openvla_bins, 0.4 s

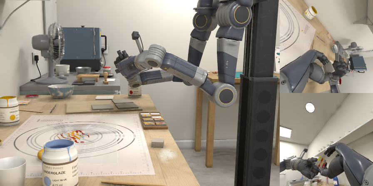R -60 -138 1413, 4 17 -98, -47 -86 -17, 49, tips 15 15 124, 24 79 125, 7 79 125, -10 41 66, -21 39 60. L -58 -129 1367, -4 -17 99, 88 -48 -4, 33, tips 15 -22 124, 23 -71 125, 6 -71 125, -10 -43 56, -22 -42 51. Base. Camera 1206, 0 -99 -17

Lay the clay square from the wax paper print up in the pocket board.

128 128 128 128 128 128 129 128 128 128 128 128 128 128 128 128 128 128 128 128 128 128 128 124 148 129 128 128 49 128 128 128 128 128 128 128 128 128 128 128 128 128 128 128 128 128 128
